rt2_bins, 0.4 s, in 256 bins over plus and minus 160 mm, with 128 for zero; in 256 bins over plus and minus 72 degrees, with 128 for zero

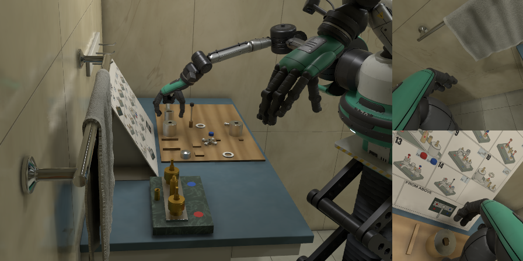R 440 -584 91, -1 0 -100, 81 -58 -1, 64, tips 15 7 124, 24 86 125, 6 86 125, -10 41 66, -22 39 60. L 561 206 402, 0 0 -100, -100 0 0, 96, tips 15 12 123, 21 -106 124, 4 -106 125, -13 -107 122, -28 -104 102. Base. Camera 1053 780 669, -43 -81 -39, -89 45 5

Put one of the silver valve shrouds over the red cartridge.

0 127 129 107 128 128 128 85 128 128 128 128 128 128 128 128 128 128 128 128 128 128 128 128 128 128 128 128 128 0 128 128 128 128 128 128 128 128 128 128 128 128 128 128 128 128 128 128
